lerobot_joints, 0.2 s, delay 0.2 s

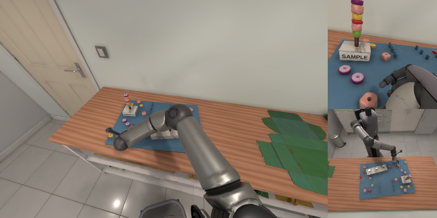R joints 98 -3 53 88 47 72 -5, 551 110 52, 48 39 -79, 63 -77 1, 27, tips 13 12 104, 12 67 105, 5 36 62, -8 34 55. Torso joints 821. Base. Camera 130 -19 636, 68 -16 -72, -23 -97 0
{"j1.pos": 97.8, "j2.pos": -2.9, "j3.pos": 52.7, "j4.pos": 88.2, "j5.pos": 46.6, "j6.pos": 72.1, "j7.pos": -4.7, "grip.pos": 33, "thumb_x.pos": 13.1, "thumb_y.pos": 12.1, "thumb_z.pos": 104.4, "index_x.pos": 12.2, "index_y.pos": 66.6, "index_z.pos": 105.0, "middle_x.pos": 5.5, "middle_y.pos": 36.1, "middle_z.pos": 62.1, "ring_x.pos": -8.3, "ring_y.pos": 33.8, "ring_z.pos": 55.2, "t1.pos": 821.2, "forward.pos": 0.0, "left.pos": 0.0, "turn_left.pos": 0.0}

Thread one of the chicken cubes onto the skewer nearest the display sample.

{"j1.pos": 95.7, "j2.pos": -4.1, "j3.pos": 52.0, "j4.pos": 85.4, "j5.pos": 45.6, "j6.pos": 71.0, "j7.pos": -4.2, "grip.pos": 34, "thumb_x.pos": 13.0, "thumb_y.pos": 12.1, "thumb_z.pos": 104.4, "index_x.pos": 12.2, "index_y.pos": 66.7, "index_z.pos": 105.1, "middle_x.pos": 5.5, "middle_y.pos": 36.1, "middle_z.pos": 62.2, "ring_x.pos": -8.3, "ring_y.pos": 33.8, "ring_z.pos": 55.3, "t1.pos": 821.2, "forward.pos": -0.1, "left.pos": -0.1, "turn_left.pos": 0.0}
